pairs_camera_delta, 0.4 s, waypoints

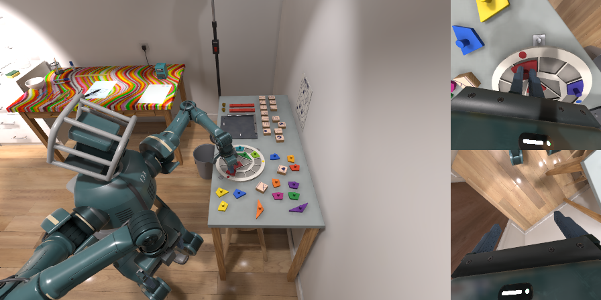R -166 320 663, 4 71 70, 53 -61 59, 110. L 28 101 1214, 16 71 69, -43 -58 70, 12. Base. Camera 967, -4 -71 -70

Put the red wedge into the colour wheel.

R: position x=+0 y=+0 z=+0 | L: position x=-3 y=+4 z=+5 grip=-12 | base forward=+0 left=+0 turn_left=+0.0
